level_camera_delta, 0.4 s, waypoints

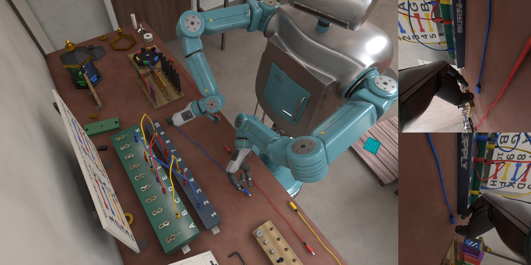R -127 851 647, -52 65 55, -75 -4 -66, 10, tips 15 29 124, 15 65 126, 7 43 74. L 150 851 341, 44 64 -63, 81 3 59, 9, tips 15 -30 124, 16 -64 125, 6 -43 74. Base. Camera 890, -1 83 56, 100 2 0

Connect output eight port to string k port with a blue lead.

R493518499500490500501t500500500i500500500m500500499 L501517501500495500501t500500500i500500500m500500500 B500500500
